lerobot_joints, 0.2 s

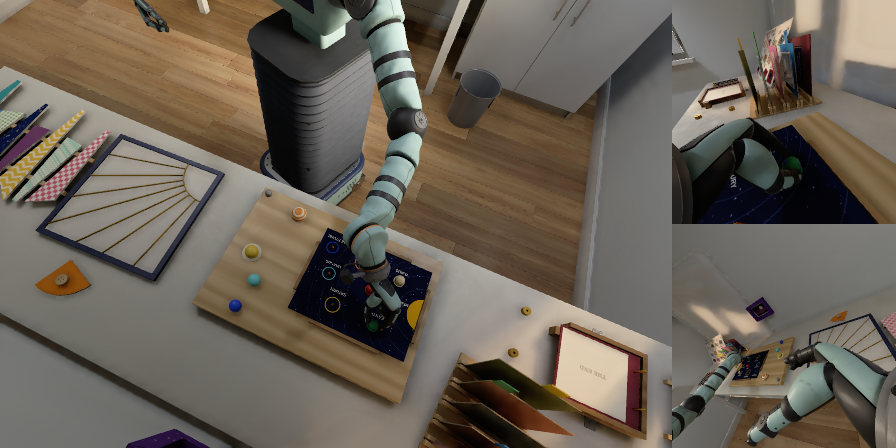R joints 49 57 -23 126 -97 60 -117, 394 -40 329, -45 86 -24, 88 38 -28, 81, tips 13 -10 103, 18 89 104, 3 90 105. L joints 29 58 -5 55 32 -69 135, 524 720 51, 57 17 -81, 30 -95 0, 9, tips 13 -24 104, 14 -53 105, 5 -37 53. Torso joints 241. Base. Camera 708 705 807, -35 -25 -90, -69 72 7
{"right_j1.pos": 49.1, "right_j2.pos": 56.6, "right_j3.pos": -23.0, "right_j4.pos": 125.7, "right_j5.pos": -97.2, "right_j6.pos": 59.8, "right_j7.pos": -116.8, "right_grip.pos": 100, "right_thumb_x.pos": 12.6, "right_thumb_y.pos": -10.3, "right_thumb_z.pos": 103.3, "right_index_x.pos": 17.8, "right_index_y.pos": 89.0, "right_index_z.pos": 104.3, "right_middle_x.pos": 3.4, "right_middle_y.pos": 89.6, "right_middle_z.pos": 105.3, "left_j1.pos": 29.0, "left_j2.pos": 58.1, "left_j3.pos": -5.2, "left_j4.pos": 55.2, "left_j5.pos": 31.8, "left_j6.pos": -69.2, "left_j7.pos": 134.7, "left_grip.pos": 11, "left_thumb_x.pos": 13.0, "left_thumb_y.pos": -23.9, "left_thumb_z.pos": 104.1, "left_index_x.pos": 13.6, "left_index_y.pos": -53.0, "left_index_z.pos": 105.4, "left_middle_x.pos": 5.2, "left_middle_y.pos": -37.5, "left_middle_z.pos": 53.1, "t1.pos": 240.6, "forward.pos": 0.0, "left.pos": 0.0, "turn_left.pos": 0.0}

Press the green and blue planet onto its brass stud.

{"right_j1.pos": 49.1, "right_j2.pos": 56.6, "right_j3.pos": -23.0, "right_j4.pos": 125.7, "right_j5.pos": -97.2, "right_j6.pos": 59.8, "right_j7.pos": -116.8, "right_grip.pos": 100, "right_thumb_x.pos": 12.6, "right_thumb_y.pos": -10.3, "right_thumb_z.pos": 103.3, "right_index_x.pos": 17.8, "right_index_y.pos": 89.0, "right_index_z.pos": 104.3, "right_middle_x.pos": 3.4, "right_middle_y.pos": 89.6, "right_middle_z.pos": 105.3, "left_j1.pos": 28.8, "left_j2.pos": 58.1, "left_j3.pos": -5.2, "left_j4.pos": 55.4, "left_j5.pos": 31.8, "left_j6.pos": -69.3, "left_j7.pos": 134.8, "left_grip.pos": 0, "left_thumb_x.pos": 14.0, "left_thumb_y.pos": -35.6, "left_thumb_z.pos": 101.0, "left_index_x.pos": 15.0, "left_index_y.pos": -41.9, "left_index_z.pos": 102.0, "left_middle_x.pos": 5.2, "left_middle_y.pos": -37.5, "left_middle_z.pos": 53.1, "t1.pos": 240.6, "forward.pos": -0.1, "left.pos": 0.2, "turn_left.pos": 0.0}
